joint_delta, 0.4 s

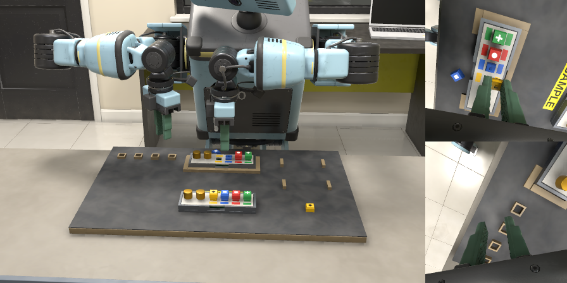R joints 139 59 -93 140 -75 91 -50, 341 -223 79, -1 0 -100, 76 65 0, 26. L joints 134 5 -90 98 103 -89 4, 414 -57 83, 0 0 -100, 100 2 0, 14. Torso joints 346. Base. Camera 1578 -5 644, -90 -6 -43, -6 100 -1

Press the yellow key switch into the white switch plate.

R500500498500500502497500 L498474500495498504505493 B500500500
